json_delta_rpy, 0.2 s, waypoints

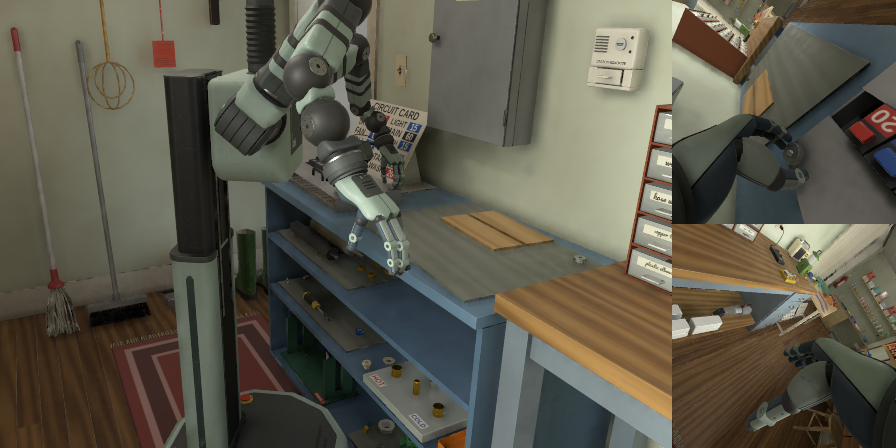R 343 -537 248, 0 0 -100, 77 -64 0, 81, tips 13 -10 103, 18 89 104, 3 90 105, -11 90 102. L 341 493 74, 0 0 -100, -68 73 0, 37, tips 12 -15 104, 20 -64 105, 5 -63 105, -8 -34 55. Base. Camera 372 -1307 566, -11 94 -33, 99 12 1

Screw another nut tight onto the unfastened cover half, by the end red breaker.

{"right": {"position": {"x": 0.0, "y": -0.1, "z": 0.0}}, "left": {"position": {"x": -0.2, "y": -0.4, "z": 0.6}, "thumb": {"thumb_x": 0.1, "thumb_y": 0.4, "thumb_z": 0.0}, "index": {"index_x": 0.0, "index_y": 0.3, "index_z": 0.0}, "middle": {"middle_x": 0.0, "middle_y": -0.1, "middle_z": 1.0}, "ring": {"ring_x": 0.0, "ring_y": 0.0, "ring_z": 0.1}}, "base": {"forward": -0.3, "left": 0.1, "turn_left": 0.0}}
